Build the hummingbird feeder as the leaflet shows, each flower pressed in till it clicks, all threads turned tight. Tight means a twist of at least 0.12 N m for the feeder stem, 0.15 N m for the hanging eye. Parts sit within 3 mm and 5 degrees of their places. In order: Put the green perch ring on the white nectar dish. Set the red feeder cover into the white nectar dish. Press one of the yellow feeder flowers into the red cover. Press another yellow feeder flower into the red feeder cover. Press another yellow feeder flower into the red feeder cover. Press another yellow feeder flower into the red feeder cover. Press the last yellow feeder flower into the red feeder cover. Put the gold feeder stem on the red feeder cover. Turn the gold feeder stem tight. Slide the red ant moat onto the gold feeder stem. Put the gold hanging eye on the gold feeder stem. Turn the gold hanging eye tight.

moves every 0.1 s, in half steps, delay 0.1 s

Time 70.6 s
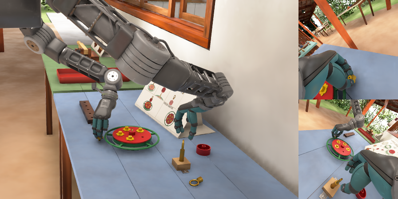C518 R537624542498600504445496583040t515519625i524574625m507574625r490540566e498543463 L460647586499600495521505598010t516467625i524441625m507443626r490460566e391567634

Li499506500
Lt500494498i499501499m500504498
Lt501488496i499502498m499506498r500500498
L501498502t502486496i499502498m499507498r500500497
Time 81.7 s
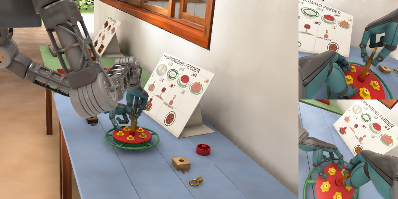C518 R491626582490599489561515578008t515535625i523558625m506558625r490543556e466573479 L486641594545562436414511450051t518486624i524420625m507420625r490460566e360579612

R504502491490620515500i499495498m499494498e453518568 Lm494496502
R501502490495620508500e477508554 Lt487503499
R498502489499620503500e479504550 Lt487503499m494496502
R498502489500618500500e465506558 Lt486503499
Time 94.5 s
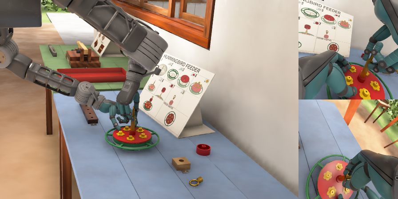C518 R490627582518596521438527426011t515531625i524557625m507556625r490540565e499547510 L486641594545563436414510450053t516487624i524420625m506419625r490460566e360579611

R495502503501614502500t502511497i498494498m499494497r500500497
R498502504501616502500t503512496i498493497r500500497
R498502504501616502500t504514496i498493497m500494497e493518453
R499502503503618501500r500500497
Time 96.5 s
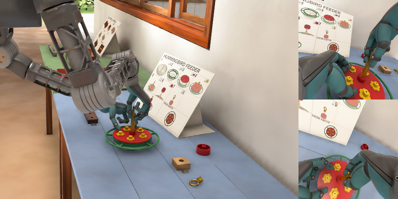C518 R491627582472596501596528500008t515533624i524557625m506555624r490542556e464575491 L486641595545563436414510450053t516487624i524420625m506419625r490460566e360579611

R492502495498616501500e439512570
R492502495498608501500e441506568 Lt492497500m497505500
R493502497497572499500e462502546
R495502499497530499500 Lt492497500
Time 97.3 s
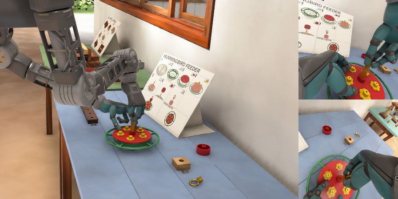C518 R491627582484596522556527422008t515532624i524557625m506554624r490542556e450578507 L486640595545563436414510450052t516487625i524420625m506419626r490460566e360579611

R499500503500448500500t500499500i500501500m500501500r500499500
R500500504500408500500t500497500i500503500m500504500r500499500
R501500506500384500500t500495500i500504500m500506500e563490434
R500500507498380501500m500505500
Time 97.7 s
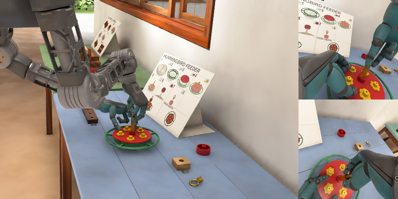C518 R491627582476596514584527453013t515530625i524560626m506557624r490542556e455578501 L486640595545563436414511450052t516487625i524420625m506419626r490460566e360579611

R499500505498380501500t500499500i500502500 Lm497506499
R496502505500380500500t500501500i500503500m500503501r500499504e569472444
R496500505500380500500m500503501r500499505
R496500505500380500500t500501500r500499505
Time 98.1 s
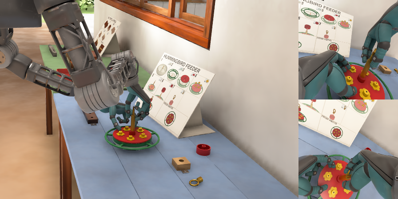C518 R491628583474596491591527531020t515528625i524563626m506562625r490541558e468574489 L486641595545563436414510450052t516487624i524420625m506419625r490460566e360579611

R493500504500380500500r500499506
R492500502501380502500t500501500m501501500
R492500502499380503500 Lt492498499
R492500502498382501500
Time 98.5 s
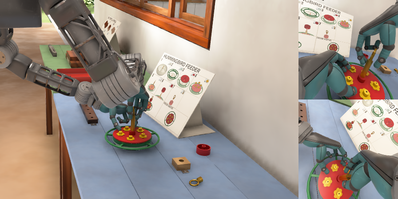C518 R491627583490596474537528589020t515529625i524564626m506564625r490540565e481566483 L486641595545563436414510450052t516487624i524420625m506419625r490460566e360579611

R491500501500382500500r500500501
R492502498500380500500
R492500498499380503500
R490500499498380501500
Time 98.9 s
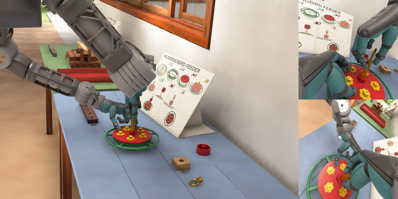C518 R491628583513596475459528587020t515529625i524564626m507564625r490540566e491558486 L486641595545563436414510450052t516487624i524420625m506419625r490460566e360579611

R492500498498380501500
R492502495498380501500
R494500494498380501500 Lm498506500
R493500492497380499500
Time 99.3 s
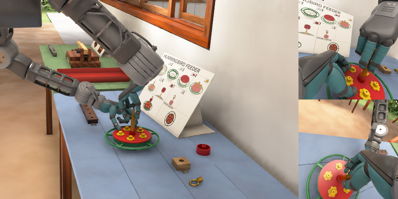C518 R491627583526596490411528536020t515529625i524564626m507564625r490540566e496553496 L486641595545563436414510450052t516487624i524420625m506419625r490460566e360579611

R496500493497380499500
R499502494497380499500 Lt491497500
R500502493498380501500
R500502493498388501500e511472533 Lm497506500
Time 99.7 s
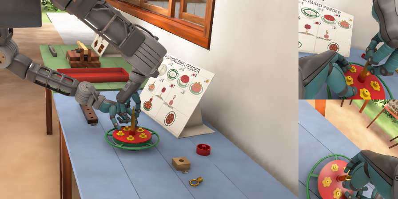C518 R490627582525596512414528458020t515529625i524564626m507564625r490540566e498549506 L486641595545563436414510450052t516487624i524420625m507419625r490460566e360579611

R500500496499426498500
R499500498499470498500
hold
hold
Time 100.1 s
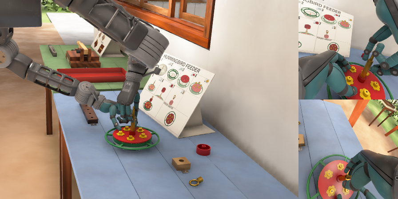C518 R490627582515596523448528419020t515529625i524564626m507564625r490540566e500545510 L486641595544563436414510450052t516486625i524420625m507419625r490460566e360579611

Rt500506500i500494500m500496500
R497502499500502500500
R497502499500504500500t500501500i500494500m500495501 Lt491498499m496507500
Ri500494499m500495500
R496502498501504502500i499499499m500495500
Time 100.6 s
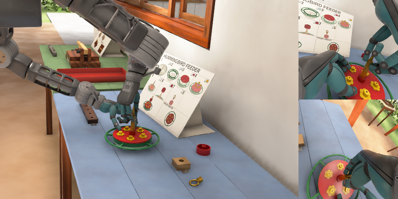C518 R491627582516596523447528420013t515532625i524560626m507561625r490540566e500545511 L486641595544563436414510450052t516487625i524420625m507420625r490460566e360579611

R496500498501508502500m500494500
R496500500500516500500t501503500i499499500m500499500
R497500502500528500500t501508498i500496499m499498498r500500499
R497502502500562500500t501511497i500495499m499497497r500500497 Lm497506499
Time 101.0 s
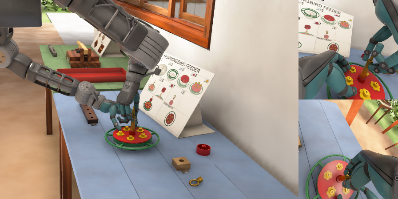C518 R490627582516596523444528422013t514529625i523558625m507556626r490540566e500546510 L486640595545563436414511450052t516487625i524420625m506420626r490460566e360579611

R497502502500594500500t501511497i499494498m499496498
R495502503501612502500i498493498r500500497
R497502502501616502500t503512497m500495498r500500497
R498502504501618502500t504513496i498493498r500500497e493518450
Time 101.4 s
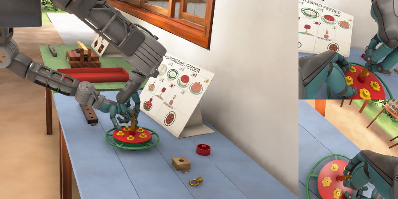C518 R490627583526596509410528467009t513532624i524557625m506555625r490540563e498550505 L486640595545563436414510450052t516487625i524420625m506420625r490460566e361579611

R499502503500618500500t504515495i498492497r500500497 Lt491497499
R501502502502618499500r500501497 Lm497506500
R500502500503618501500
R502502499503618501500r500501498
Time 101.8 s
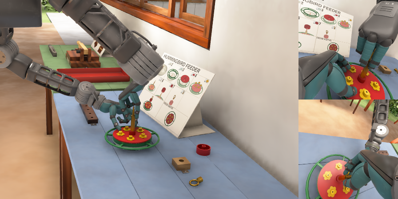C518 R491627583526596489410528534009t514533624i524557626m506555625r490540560e496554496 L486641595545563436414510450052t516487624i524420625m506420625r490460566e361579611

R502502499501618502500
R501502497500616500500t504514496i498491497m500494497r500501498
R501502497500616500500
R500502496500618500500
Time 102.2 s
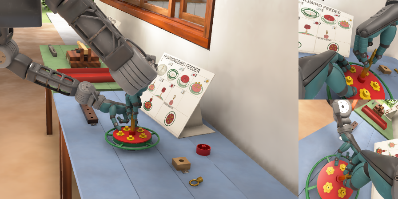C518 R491627583507596473474528593009t514533624i524557626m506556625r490542557e491558486 L486640595545563436414510450052t516487624i524420625m506420625r490460566e360579611

R500502496501618502500 Lm497505500
R499502494500618500500
R499502494500616500500
R497502495500618500500e442538521
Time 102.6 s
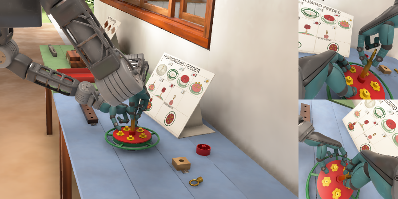C518 R492628583485596476550528582009t514533624i524558626m506556625r490542556e482566483 L486640595545563436414510450052t516487624i524420625m506420625r490460566e360579611

R496502493500618500500
R496502493500618500500
R494502494500618500500
R494502494500618500500e436526557
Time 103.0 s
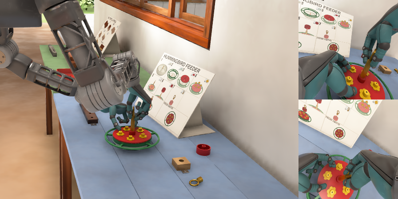C518 R492628582473596495594528519009t514533624i524557626m506555625r490542556e469573489 L486640595545563436414510450052t516487624i524420625m506420625r490460566e360579611

R494502494500616500500
R492502495500616500500t504514496i498490496m500496498r500501500
R491502496498610501500
R493502497498572501500
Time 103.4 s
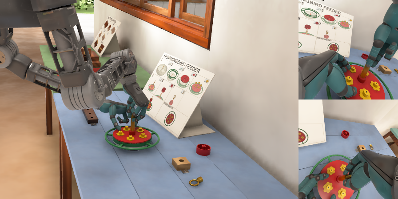C518 R491628582478596517578528444009t514532624i524557626m506555625r490542556e456578501 L486641595545563436414510450052t516487624i524420625m506420625r490460566e360579611

R495502499498530501500
hold
R497500499500500500500
hold
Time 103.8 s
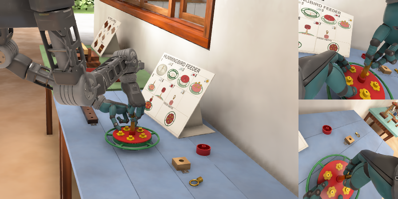C518 R491628582484596522556528422009t514532624i524557625m506555625r490543556e451578507 L486641595545563436414510450052t516487624i524420625m506420625r490460566e360579611

Lm498505500
Rt503511497i498493497m500497499
R497502499500498500500t501504499i499497499m500499500 Lt491496499
R498502501500488500500t500499500i500501500m500501500
R499502503500450500500t500497500i500503500m500503500e532498469
R503500505500408500500t500495500i500505500m500506500 Lm497505500
R503500505500386500500i500506500m500509501r500498504 Lt491497499
